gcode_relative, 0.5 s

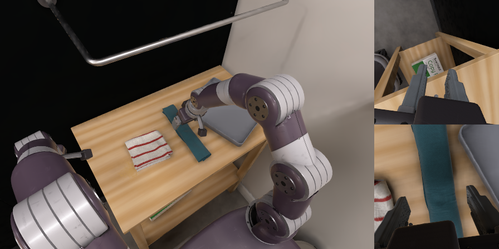R 509 -210 72, 34 -2 -94, -6 -100 0, 84. L 521 245 121, 26 3 -97, 85 -49 21, 29. Base. Camera 94 148 785, 45 -40 -80, -58 -81 8

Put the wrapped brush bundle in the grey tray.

T1 G91 G1 X-2.1 Y-2.0 Z-22.5 A0.0 B0.1 C-0.7 S73.9
